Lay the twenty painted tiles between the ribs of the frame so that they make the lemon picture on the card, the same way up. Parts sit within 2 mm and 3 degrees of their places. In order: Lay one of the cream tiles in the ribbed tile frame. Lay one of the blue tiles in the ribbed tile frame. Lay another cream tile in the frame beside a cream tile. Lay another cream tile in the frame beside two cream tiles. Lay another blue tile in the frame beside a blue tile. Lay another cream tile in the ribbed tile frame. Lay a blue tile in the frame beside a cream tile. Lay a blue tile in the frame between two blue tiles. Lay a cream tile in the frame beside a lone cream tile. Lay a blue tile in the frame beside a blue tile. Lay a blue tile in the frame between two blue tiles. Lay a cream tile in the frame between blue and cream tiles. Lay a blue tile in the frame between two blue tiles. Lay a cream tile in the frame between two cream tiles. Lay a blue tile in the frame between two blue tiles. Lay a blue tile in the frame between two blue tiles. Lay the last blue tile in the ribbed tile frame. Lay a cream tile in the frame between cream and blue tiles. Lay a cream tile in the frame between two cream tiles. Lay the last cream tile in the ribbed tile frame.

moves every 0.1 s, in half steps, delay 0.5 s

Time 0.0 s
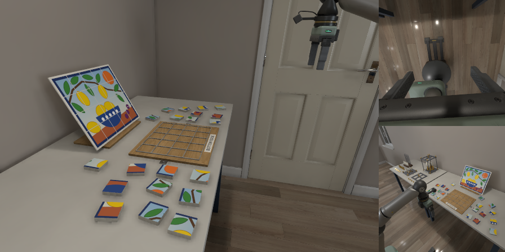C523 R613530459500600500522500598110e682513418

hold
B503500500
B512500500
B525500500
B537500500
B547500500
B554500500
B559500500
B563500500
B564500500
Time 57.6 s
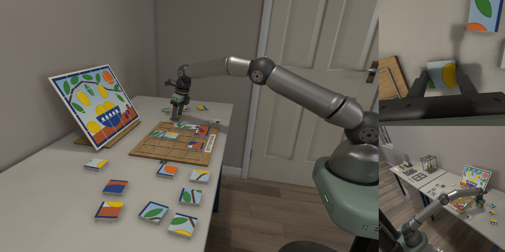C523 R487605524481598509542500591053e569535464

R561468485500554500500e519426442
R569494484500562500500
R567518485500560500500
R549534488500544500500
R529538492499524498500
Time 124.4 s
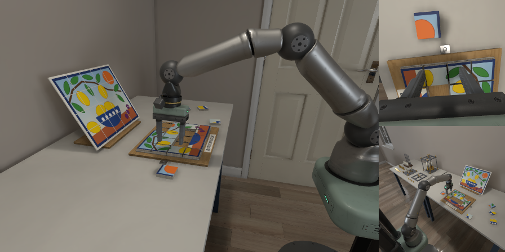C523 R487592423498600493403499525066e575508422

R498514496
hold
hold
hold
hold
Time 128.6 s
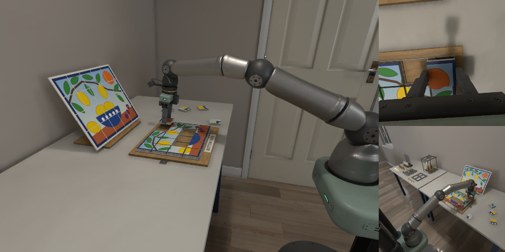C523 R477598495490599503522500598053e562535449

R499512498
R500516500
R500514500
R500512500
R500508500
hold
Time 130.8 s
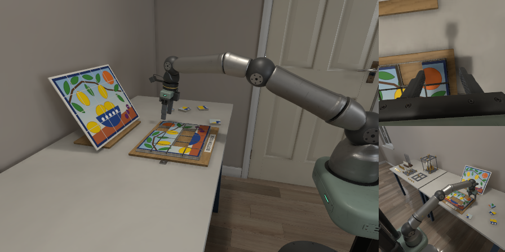C523 R476594501484599507526498596066e564534451

R492516605511516532500e510534546
R493524572507510523500
R495528541504506514500
R496520517
R500512504
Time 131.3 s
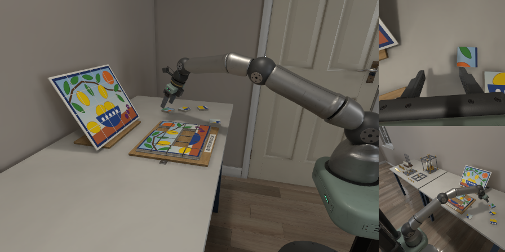C523 R473591537457585529549495587066e568535462

R499504498501500502500
R499502498
hold
hold
R501516502
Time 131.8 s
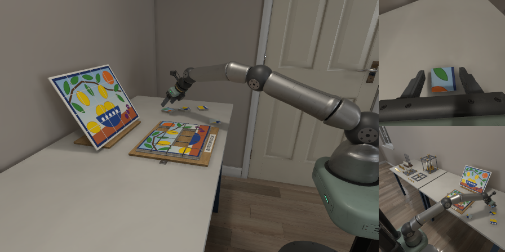C523 R472597554445575538557500582066e569543471

R501528502
R500530500
R500522500
R500514500
R500508500500500500474
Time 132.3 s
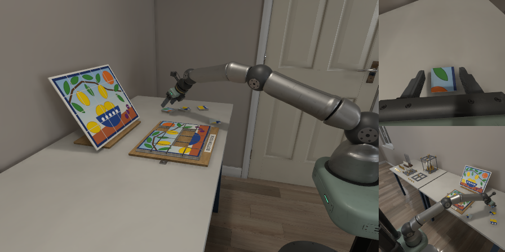C523 R472598554445574538557500582066e569542470

hold
hold
hold
R500498500
R500488500
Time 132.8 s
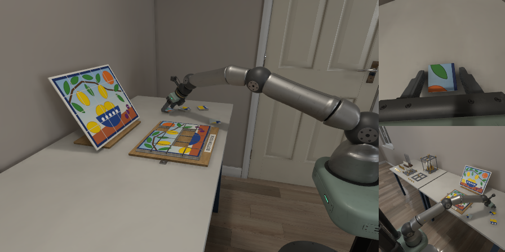C523 R472604555445574538557500582066e569545471

R501472497
R506456493502494499500
R515448485500486500500
R534454468499470498500
R552466448499454498500
R566482429498440501500
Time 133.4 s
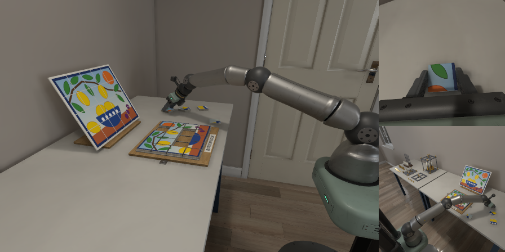C523 R472603554445574538557500582053e569544471

R576494416498428501500
R580500412500422500500e584446534
R579502415500424500500e566466529
R572514422497434499500
R563524437497444499500
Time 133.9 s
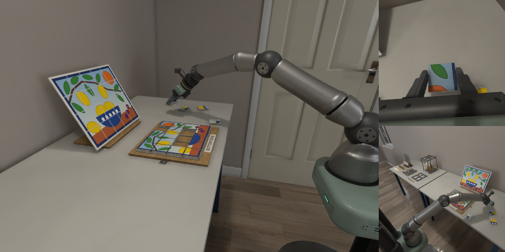C523 R479592547438574526538500592053e578527471

R541536457497462499500
R523540477500478500500
R511534491500490500500
R506518498
R500508500
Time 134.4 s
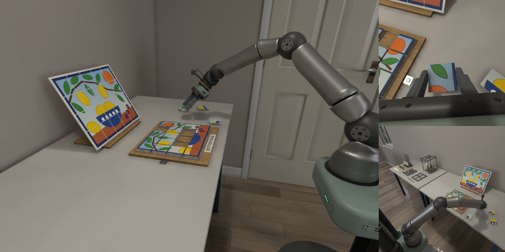C523 R501593523436574479468499595053e600513481

hold
hold
hold
R500508500
R500514500
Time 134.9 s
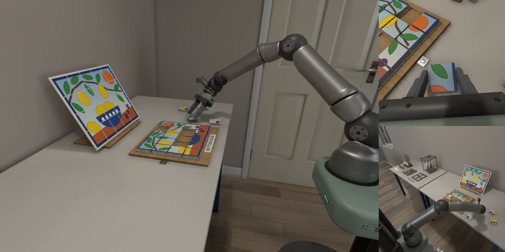C523 R506600519440574470454500589053e601515483

R500516500
R500514500
R500508500
R500502500500500500510
R500502500500500500507
R500500500
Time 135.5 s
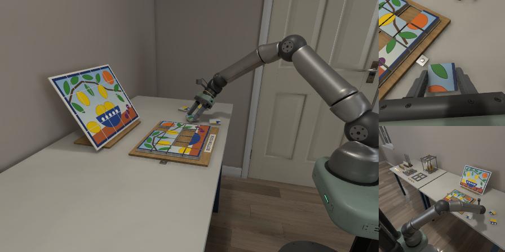C523 R505602519440574470455500589053e601516484

R500492500
R500482500500500500506
R500472500503500497500
R500468500505500491500
R500474500509500481500
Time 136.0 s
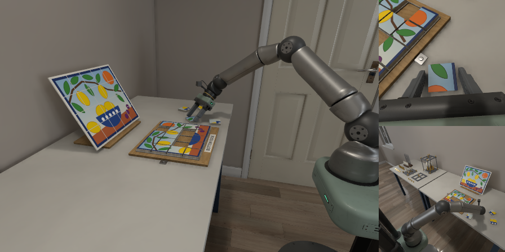C523 R505604519440574470455500589063e600517484

R503482501514500470500
R502492499519500462500
R503502503522500458500
R503506503523500456500
R503504503522500454500
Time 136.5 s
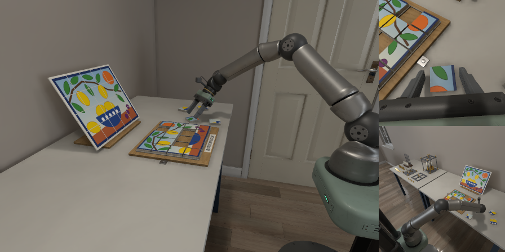C523 R505599519442576471455500589066e600514482

R503504501522500458500
R503508501518500466500
R503510501512500478500
R503510501505500487500
R503508501502500495500
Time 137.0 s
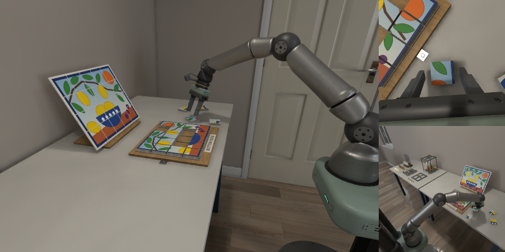C523 R506597519473595486455500589066e587515470

R500504500
hold
hold
R498512501
R498524501
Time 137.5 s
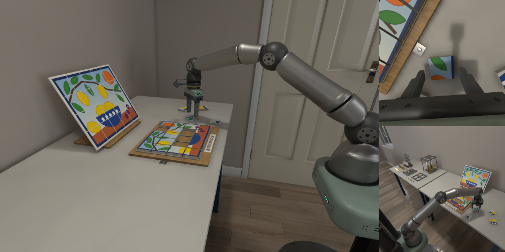C523 R507599519500600499455500589066e577522465

R500526500
R499520498
R499512498
R500504500500500500474
hold
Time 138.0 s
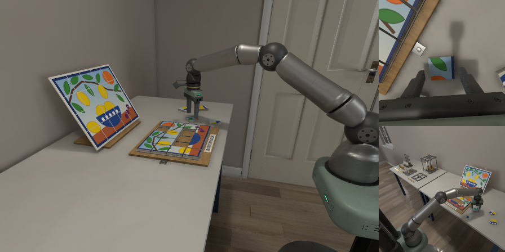C523 R507600520500600500455500589066e577523465

hold
R500500500
R500498500
R500488500
R499472498
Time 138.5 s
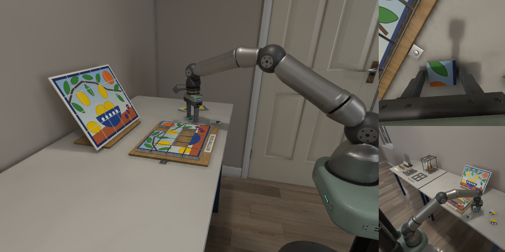C523 R507605519500600500455500589064e576524465

R494456492500496500500
R486450482500488500500
R467454462500474500500
R449466441500462500500
R435482423500452500500
R426494412500444500500
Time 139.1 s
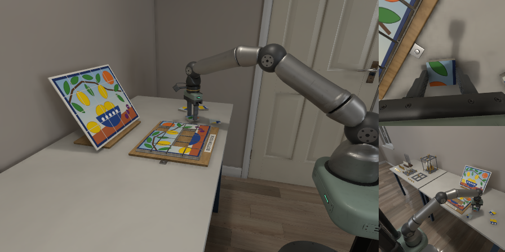C523 R507602519500600500455500589053e576523465

R422502407500440500500
R423504409500440500500
R432510420500448500500
R442518433500458500500
R461524453500470500500
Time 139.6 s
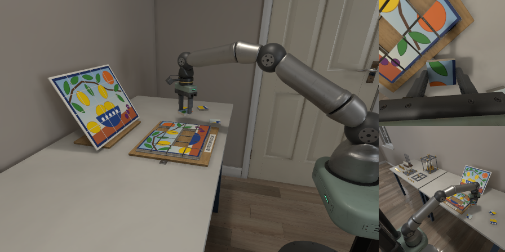C523 R496591507500600500431500573053e573524460

R478526474500484500500
R492518490498494501500
R497512499
R500504500
hold
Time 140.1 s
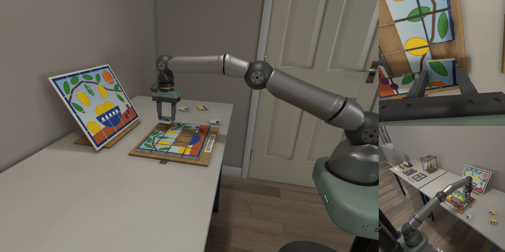C523 R477594484500600500405500530053e562539452

hold
hold
hold
R501506502
R501512502
